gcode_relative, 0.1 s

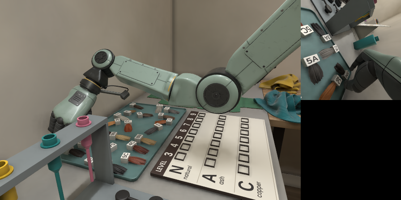R 490 534 841, 29 32 -90, -74 68 0, 23, tips 20 27 149, 20 85 150, 8 52 90, -14 48 80. Base. Camera -118 514 1149, 88 -36 -32, -39 -92 -3

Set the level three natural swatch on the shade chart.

G91 G1 X-0.2 Y0.0 Z-5.4 A0.0 B0.0 C0.0 S21.1
M100 (thumb) 0.0 1.9 0.0
M100 (index) 0.8 -1.8 -0.1
